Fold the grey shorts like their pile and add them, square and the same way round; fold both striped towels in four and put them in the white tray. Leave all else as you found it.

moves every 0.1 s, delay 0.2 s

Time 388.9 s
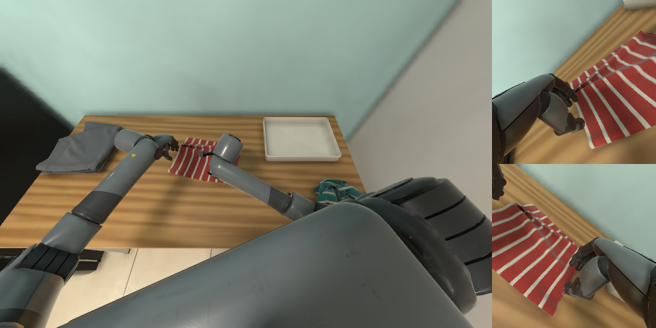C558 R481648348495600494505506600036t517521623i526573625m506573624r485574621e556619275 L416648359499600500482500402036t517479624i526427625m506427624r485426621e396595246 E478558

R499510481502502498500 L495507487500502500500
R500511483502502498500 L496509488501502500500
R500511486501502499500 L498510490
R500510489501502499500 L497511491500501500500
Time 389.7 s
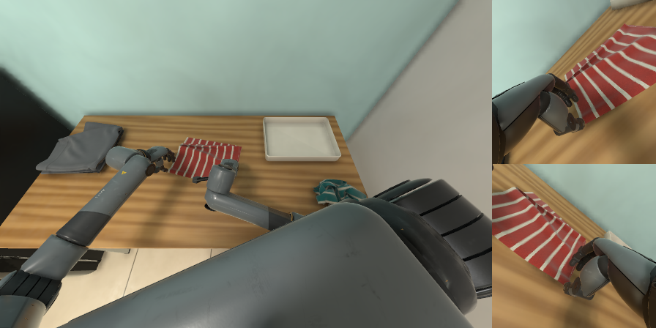C558 R481656335500600501513499599036t517521623i526573625m506573624r485574621e557620268 L413655350500600501478501403036t517479624i526427625m506427624r485426621e394596238 E478558

hold
hold
hold
hold
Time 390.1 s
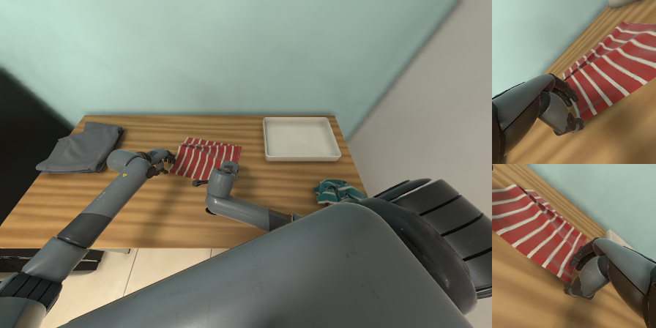C558 R481657334500600502513498599036t517521623i526573625m506573624r485574621e558620267 L413657349500600502477502403036t517479624i526427625m506427624r485426621e394597237 E478558

R501503500 L500503499
R501506500 L499507499
R501509501 L499510500
R501511501 L499511501
R501511501 L499511500
R501510501 L499510500
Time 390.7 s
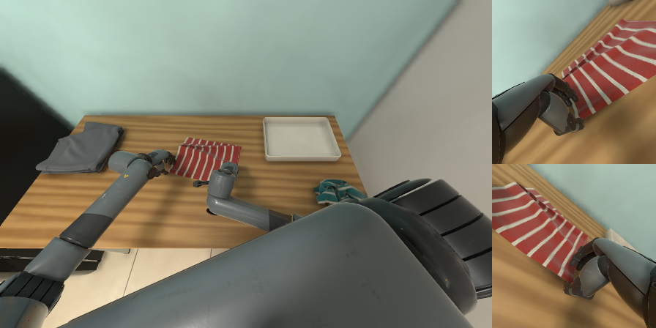C558 R481660334500600502513498599036t517521623i526573625m506573624r485574621e558620267 L412660349500600501477502403036t517479624i526427625m506427624r485426621e395598238 E478558

R501508500 L500508500
R501505500 L500505500
hold
hold
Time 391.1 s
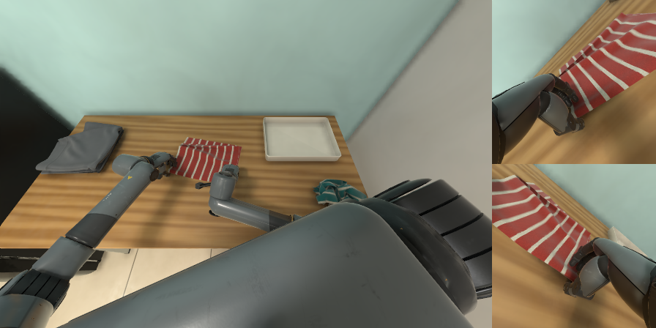C558 R481664334500600502513498599036t517521623i526573625m506573624r485574621e558620267 L412664349500600502477502403036t517479624i526427625m506427624r485426621e396599238 E478558

hold
Rt500504500i499495500m500495500r500495500 Lt500494500i500505500m500505500r501506500
hold
Rt500504500i499494500r500495500 Lt500494500m500505500r501506500
Rt500504500i499494500m500495500r500495500 Lt500495500i500505500m500505500r501506500
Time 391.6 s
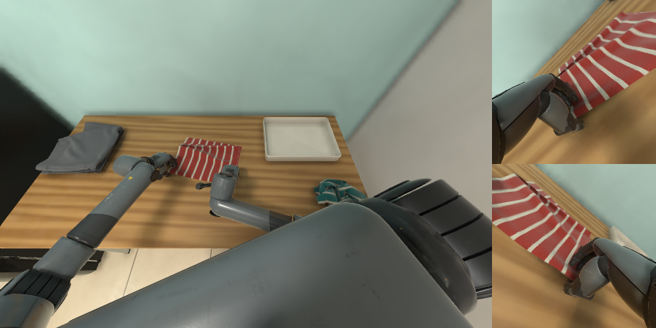C558 R481665334500600502513498599035t517521623i526572625m506573624r485573621e559620267 L412664349500600502477502403034t517478624i526427625m506428624r485427621e396599238 E478558

Ri499494500m500495500r500495500 Lt500496500i500505500m500505500r501506500
Rt500503500i499494500m500495500r500495500 Lt500496500i500505500m500505500r501506500
Rt500503500i499494500m500495500r500495500 Lt500496500i500505500m500505500r501506499
Rt500504500i499494500m500495500r500495500 Lt500496500i500505500m500505500r501506499
